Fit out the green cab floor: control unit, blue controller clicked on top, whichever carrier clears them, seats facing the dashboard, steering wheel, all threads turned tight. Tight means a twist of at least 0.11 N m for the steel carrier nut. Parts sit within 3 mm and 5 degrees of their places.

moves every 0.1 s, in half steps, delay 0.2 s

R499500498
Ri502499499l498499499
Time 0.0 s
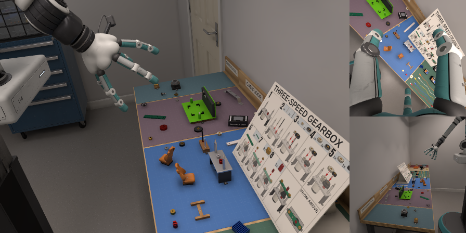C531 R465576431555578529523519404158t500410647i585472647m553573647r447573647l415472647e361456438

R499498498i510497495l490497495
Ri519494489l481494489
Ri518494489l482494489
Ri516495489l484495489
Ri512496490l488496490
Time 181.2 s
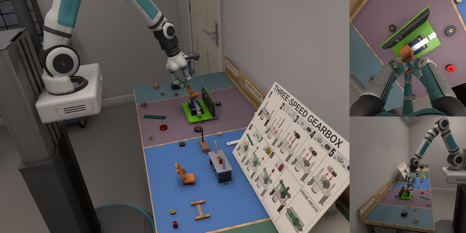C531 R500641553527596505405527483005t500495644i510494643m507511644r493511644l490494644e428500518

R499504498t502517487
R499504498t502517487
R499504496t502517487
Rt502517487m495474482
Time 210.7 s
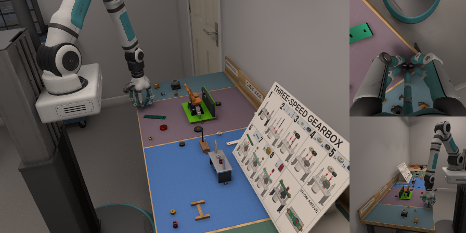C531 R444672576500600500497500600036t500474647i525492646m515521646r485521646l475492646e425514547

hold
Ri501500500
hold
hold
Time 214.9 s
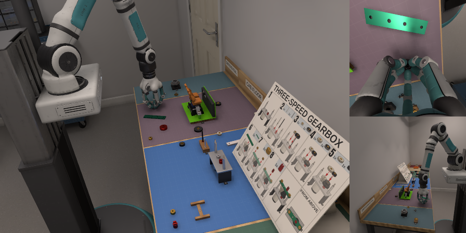C531 R458672569500600500453500588014t500484647i514495647m508511646r491513648l487496647e433514541

Ri495502500m497496500l505501500
Ri500501500m497496500l501500500
Rt500504499i496502497m498497497r504495497l505501497
Rt500505498i494503495m497495495r506493495l507502495
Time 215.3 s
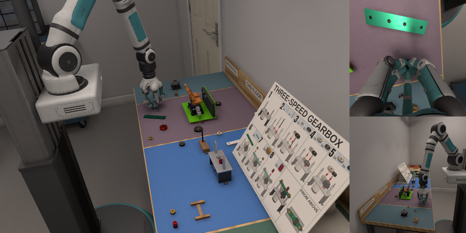C531 R458672569500600500453500588013t500484646i511496648m506508647r490513648l489497648e433514541

Rr505493496
hold
Ri494501497m497497498
Rl505502497
Rr505494496
hold
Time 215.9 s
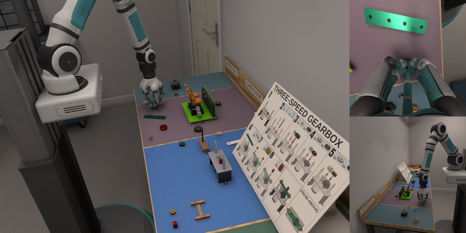C531 R458672569500600500453499588008t500487645i511497646m505506645r491511647l490497646e433514541

Rm497498498
hold
R499498496
R499492496
R499488498i494501497
R499484498m498498498
R497486499
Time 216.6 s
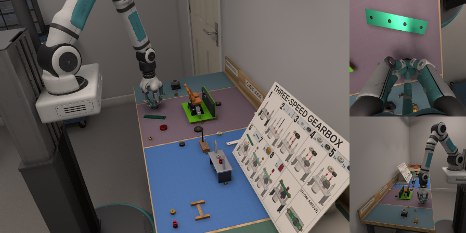C531 R458670569500600500453499588006t500487645i509497646m504506645r493510646l491497645e433513541

Rt500499501i501500501m501502502r500500501l499500501
Rt500502501i497502501m500499502r502497501l502501501
R499498498t500503501m499498502l503501501
Rt500505500i493503501m497495502r504494499l505502501
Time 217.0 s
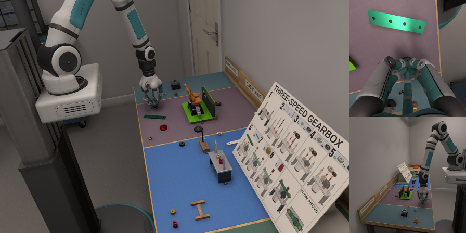C531 R458669569500600500453500588009t500486646i511496647m505508646r492511648l490497647e432512540

Rt500506500i492503501r506492501l507502502
R500498496t500499499i501500498m502502499r500500498l498499499
R502498493t500495499i506499496m506507497r498503496l492497497
R500504494t500492498i510498496m508510497r496506495l489496497
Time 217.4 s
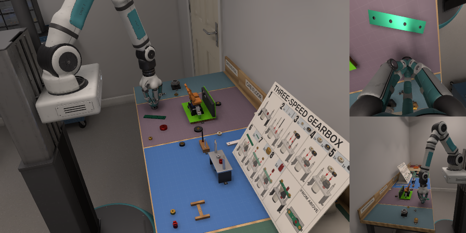C531 R458669569500600500453500588008t500486648i510496650m505507649r492510651l491497649e432512540

R499512496t500490499i512497498m509512499r494509497l486496499
R499516498t500489500i513496500m508511500r493510500l487496500
R499514498i509497500r495508500
R499510498t500496500
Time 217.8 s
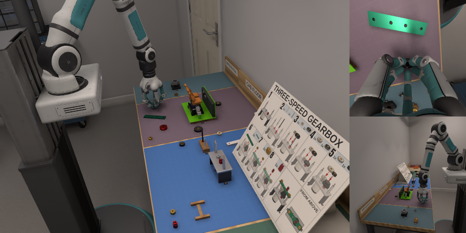C531 R459671568500600500453500588029t500477647i521493647m513518647r487518647l479493647e433514541

R499506498
Rm501501500r499501500
Rt500499500
Ri502499500
Rm501501500r498501500l498500500
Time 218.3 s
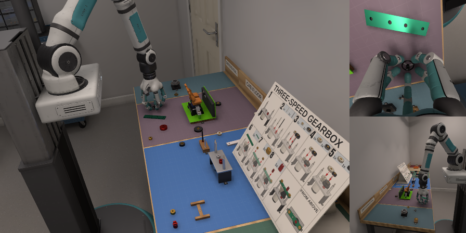C531 R459673568500600500453500588038t500473646i526492646m516522646r484522646l474492646e434515541

hold
Rt500499501r498502501l498500501
Rt500498501m501502501
Ri501499501
R497500499i500500501m501501501l498499501
R497498499t500502500i498501500m498498500r502498500l502501500
Rt500505500i495502500m497496500r503496500l504501500
Rl505502500
Rt500505500i495502500m497496500r503496500l505502500
Rt500505500i495502500m497496500r503496500l505502500
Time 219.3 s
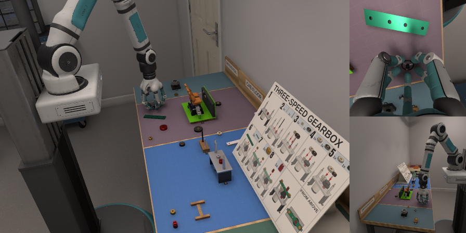C531 R459672569500600500453500588032t500477646i523492647m514520647r486520647l477492647e434515541

Rt500505500i495502500m497496500r503496500l505502500
Rt500505500i495502500m497495500r503496500l505502500
Rt500505500i495502500m497495500r503496500l505502500
Rt500502499i496501498m498497498r502497498l504501498
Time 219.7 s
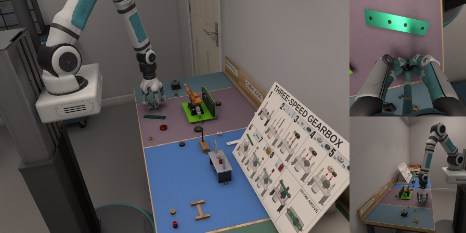C531 R459672569500600500453500588023t500482647i519494647m512516647r488516647l481494647e434514541

Rt500505498i491503496m495493496r505493496l509503496
Rt500504498m495494496r505494496
R499502498
hold
hold
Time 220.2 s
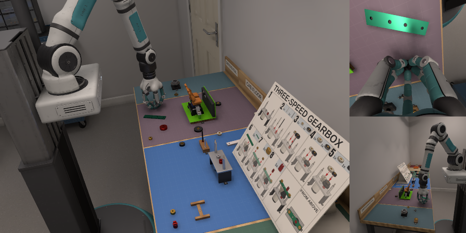C531 R459672569500600500453500588017t500485646i517494647m509514647r490514646l483494647e434514541

R499500498t500506497i489504495m494490495r506491495l511504495
R499498498t500510495i483506491m491486491r509486492l516506491
Rt500511494i482506490m490485490r510485491l518506490
Rt500512493i481506488m490484488r510484489l519506488
